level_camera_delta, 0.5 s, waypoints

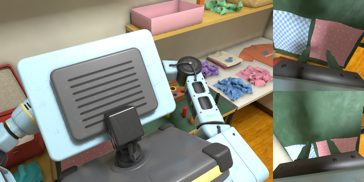R -141 616 619, -7 99 13, 43 14 -89, 53. L -307 615 539, -6 99 13, 42 14 -89, 52. Base. Camera 762, -4 63 78, 100 7 0

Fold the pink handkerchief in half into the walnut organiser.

R500500500500500500500 L500500500 B493557499
